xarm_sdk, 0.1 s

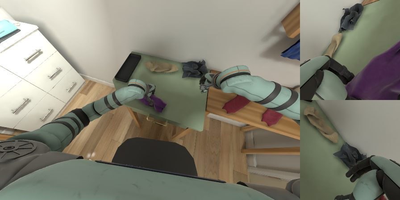R 470 -211 902, 0 0 -100, 100 0 0, 40, tips 13 13 105, 18 66 105, 3 66 106. L 448 54 805, 0 0 -100, -92 40 0, 31, tips 13 -4 104, 18 -47 106, 4 -48 105. Base. Camera 137 9 1333, 46 8 -88, 13 -99 -2
right.set_servo_cartesian([469.9, -211.4, 902.2, 179.9, -0.1, 89.9])
right.set_gripper_position(422)
right.move_thumb(12.8, 13.2, 104.5)
right.move_index(17.8, 65.7, 105.4)
right.move_middle(3.2, 65.8, 105.5)
left.set_servo_cartesian([448.5, 53.9, 805.0, -179.9, -0.1, -113.6])
left.set_gripper_position(326)
left.move_thumb(12.7, -4.1, 104.4)
left.move_index(18.1, -47.1, 106.1)
left.move_middle(3.7, -48.1, 105.4)
base.move(0.0, 0.0, 0.0)

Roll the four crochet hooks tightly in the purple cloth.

right.set_servo_cartesian([469.9, -211.6, 902.2, 179.9, -0.1, 89.9])
right.set_gripper_position(423)
right.move_thumb(13.0, 13.3, 104.5)
right.move_index(17.7, 66.1, 105.3)
right.move_middle(3.1, 65.8, 105.5)
left.set_servo_cartesian([454.7, 60.2, 812.3, -179.7, 0.0, -117.1])
left.set_gripper_position(167)
left.move_thumb(13.1, -17.7, 104.3)
left.move_index(17.2, -38.2, 103.0)
left.move_middle(3.9, -44.0, 103.6)
